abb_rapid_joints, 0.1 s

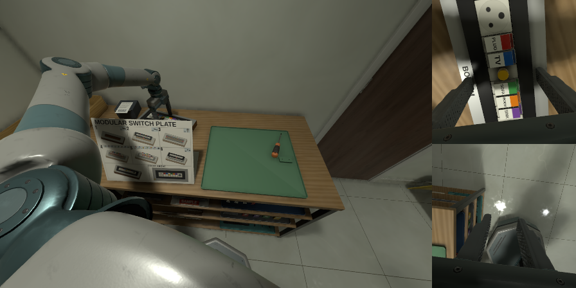R joints 107 89 -100 125 -86 95 -75, 405 -497 241, 0 0 -100, -94 -35 0, 44. L joints 93 62 -121 65 -76 65 97, 610 638 62, 0 0 -100, 99 12 0, 108. Torso joints 764. Base. Head 27 50. Camera 123 35 665, 57 29 -77, 45 -89 0
T_ROB_R: MoveAbsJ [107.0,89.0,-100.0,124.6,-85.7,95.2,-74.6], vmax, fine, tool0;
T_ROB_R: g_MoveTo 44.5;
T_ROB_L: MoveAbsJ [93.4,61.8,-121.4,65.1,-75.8,65.1,96.7], vmax, fine, tool0;
T_ROB_L: g_MoveTo 107.9;
Set_torso [764.0];
Set_base [0.0,0.0,0.0];
Set_head [27.0,49.9];

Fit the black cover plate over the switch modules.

T_ROB_L: MoveAbsJ [96.5,62.8,-121.2,66.7,-76.7,68.0,97.5], vmax, fine, tool0;
